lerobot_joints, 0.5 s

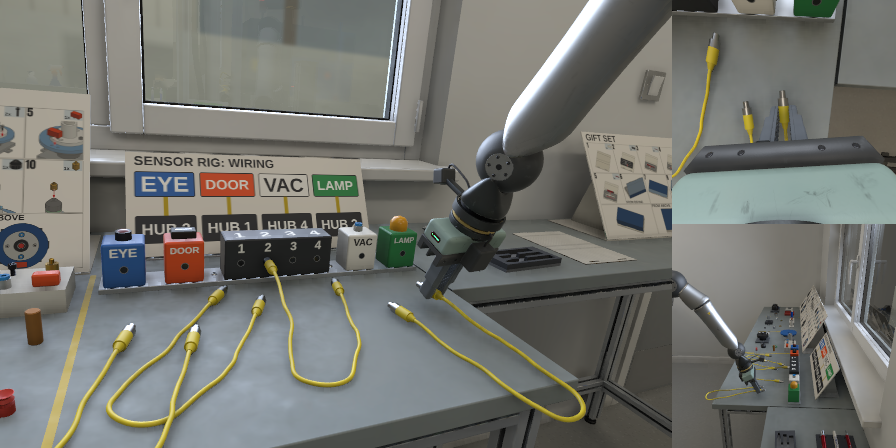R joints 72 30 -2 120 -15 7 23, 182 -502 35, 7 -38 -92, -99 -15 -1, 14. Torso joints 454. Camera 573 4 296, -39 -88 -27, -92 38 9
{"j1.pos": 71.7, "j2.pos": 30.3, "j3.pos": -1.6, "j4.pos": 120.0, "j5.pos": -15.4, "j6.pos": 7.4, "j7.pos": 23.2, "grip.pos": 12, "t1.pos": 454.4}

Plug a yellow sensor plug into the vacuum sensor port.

{"j1.pos": 68.3, "j2.pos": 37.1, "j3.pos": -2.7, "j4.pos": 103.9, "j5.pos": -10.7, "j6.pos": 16.7, "j7.pos": 29.0, "grip.pos": 0, "t1.pos": 454.3}
